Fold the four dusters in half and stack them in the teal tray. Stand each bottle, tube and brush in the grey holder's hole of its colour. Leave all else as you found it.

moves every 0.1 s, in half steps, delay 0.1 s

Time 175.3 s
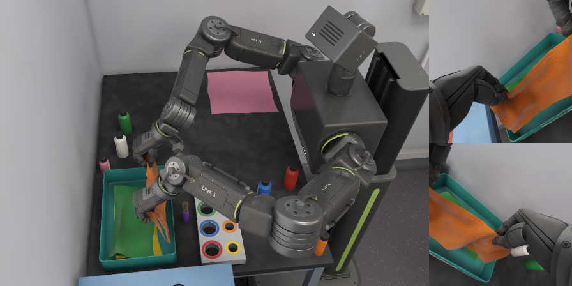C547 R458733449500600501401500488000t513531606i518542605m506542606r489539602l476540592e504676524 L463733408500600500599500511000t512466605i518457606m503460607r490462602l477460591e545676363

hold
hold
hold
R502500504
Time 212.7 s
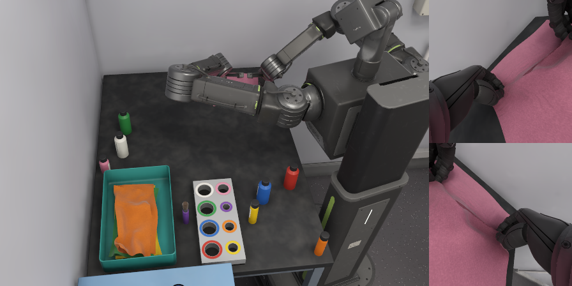C547 R553769579499600500498500600000t513543600i517553605m503556604r489551602l477553592e616689578 L513769579500600500501500400000t513455599i516445605m504445604r490447602l477446592e483695493

Lt504480486
Rt505521486
R504502498 L500502498
R502500498e504512504 L500500498
R502494498 L502494498
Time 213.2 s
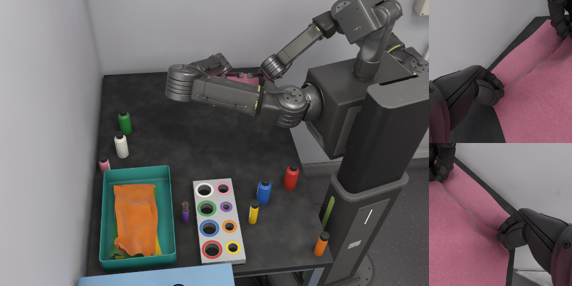C547 R553769579499600500498500600000t512544600i515553605m504556604r489550602l477552592e616689578 L513769579500600500501500400000t513455599i516445605m504445604r490448602l477447592e483696493

R502486498 L502486498
R502476498 L502476498
R502470498e502474496 L502468498
R502466498 L504466498
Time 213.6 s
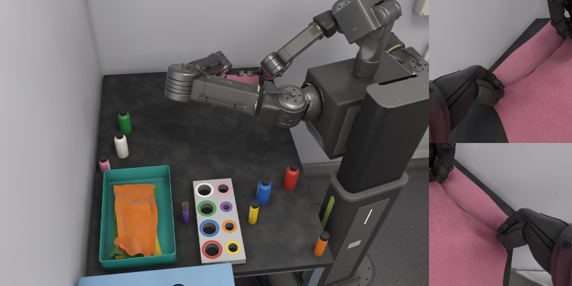C547 R553767579500600500498500600000t512543600i514553605m504556604r489550602l477552592e617689578 L513767579500600500502500400000t513455599i516445605m504446604r490448602l477447592e483695493

R502466498 L504466498
R500466498 L504466500
R500466500e502472494 L504466498
R500466498 L504466500
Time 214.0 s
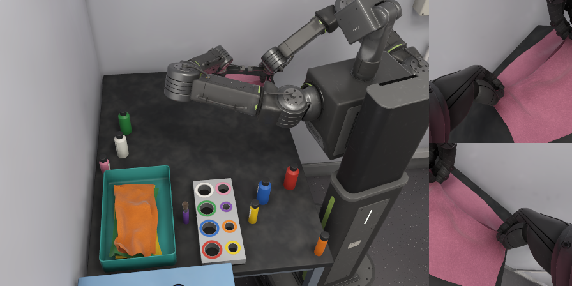C547 R553761579500600500498500600000t512543600i514553605m504556604r489550602l477552592e618684578 L513761579500600500501500400000t513455599i516445605m504446604r490448602l477447592e483693491

R502466498 L504464498
R502468498 L502468498
R502470500e502478494 L502470498
R502476500 L502476500
